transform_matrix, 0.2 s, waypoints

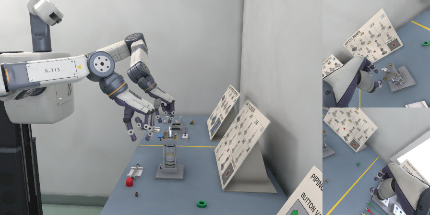R 500 -370 273, 0 0 -100, 98 17 0, 12, tips 15 28 124, 16 66 126, 7 44 74, -10 40 66, -22 39 60. L 537 21 223, 0 0 -100, -99 -11 0, 12, tips 15 -28 124, 15 -66 126, 7 -44 74, -10 -40 66, -22 -39 59. Base. Camera 629 -1146 517, -9 98 -20, 100 9 -1
right matrix: -0.174 0.985 -0.004 0.500 0.985 0.174 0.002 -0.370 0.003 -0.004 -1.000 0.273; gripper: 0.012; thumb: 0.015 0.028 0.124; index: 0.016 0.066 0.126; middle: 0.007 0.044 0.074; ring: -0.010 0.040 0.066; little: -0.022 0.039 0.060
left matrix: 0.110 -0.994 -0.004 0.537 -0.994 -0.110 0.002 0.021 -0.002 0.003 -1.000 0.223; gripper: 0.012; thumb: 0.015 -0.028 0.124; index: 0.015 -0.066 0.126; middle: 0.007 -0.044 0.074; ring: -0.010 -0.040 0.066; little: -0.022 -0.039 0.059
base: 0.000 0.000 0.000

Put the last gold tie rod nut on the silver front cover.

right matrix: -0.174 0.985 -0.004 0.501 0.985 0.174 0.002 -0.370 0.003 -0.004 -1.000 0.273; index: 0.015 0.066 0.126; middle: 0.006 0.043 0.073; little: -0.021 0.039 0.060
left matrix: 0.084 -0.997 -0.004 0.532 -0.997 -0.084 0.002 0.009 -0.002 0.003 -1.000 0.226; gripper: 0.014; thumb: 0.015 -0.026 0.124; index: 0.015 -0.067 0.126; middle: 0.007 -0.044 0.073; little: -0.021 -0.039 0.060
